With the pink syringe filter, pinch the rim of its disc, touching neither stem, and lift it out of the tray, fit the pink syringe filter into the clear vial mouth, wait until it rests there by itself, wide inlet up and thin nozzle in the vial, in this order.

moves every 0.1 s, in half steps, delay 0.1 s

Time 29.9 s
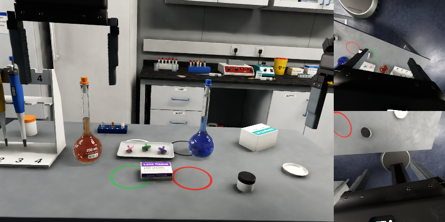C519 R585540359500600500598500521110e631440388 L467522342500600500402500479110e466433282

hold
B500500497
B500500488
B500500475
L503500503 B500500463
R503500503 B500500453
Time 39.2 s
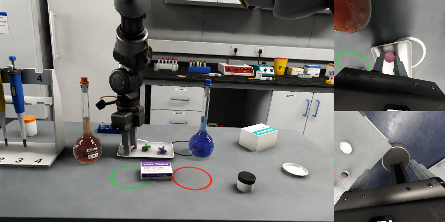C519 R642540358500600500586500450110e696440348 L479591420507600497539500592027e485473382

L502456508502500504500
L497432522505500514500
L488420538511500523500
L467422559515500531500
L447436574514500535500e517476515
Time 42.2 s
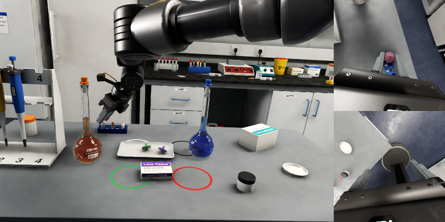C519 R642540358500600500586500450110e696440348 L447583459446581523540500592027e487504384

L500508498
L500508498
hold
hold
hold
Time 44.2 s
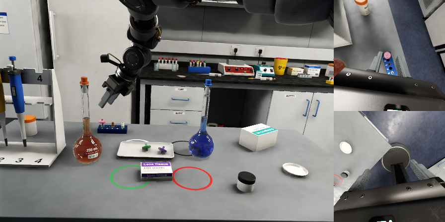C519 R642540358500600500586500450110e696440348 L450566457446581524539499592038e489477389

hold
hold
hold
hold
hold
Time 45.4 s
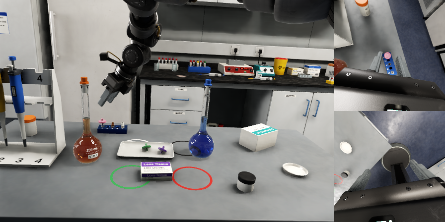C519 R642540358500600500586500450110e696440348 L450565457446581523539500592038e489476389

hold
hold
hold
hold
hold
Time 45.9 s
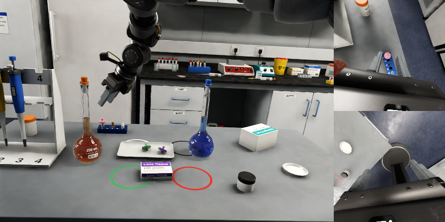C519 R642540358500600500586500450110e696440348 L450565457446581523539500592038e489476389

hold
hold
hold
hold
hold
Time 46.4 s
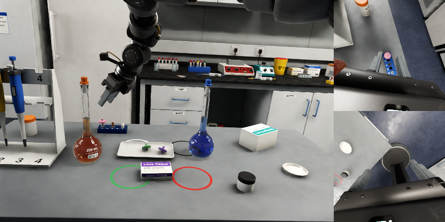C519 R642540358500600500586500450110e696440348 L450565457446581523539500592038e489476389

hold
hold
hold
hold
hold
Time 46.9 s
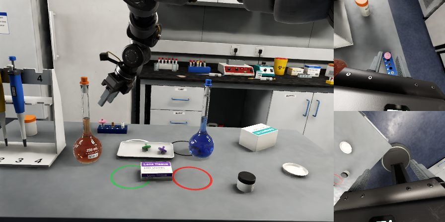C519 R642540358500600500586500450110e696440348 L450565457446581523539500592038e489476389

done
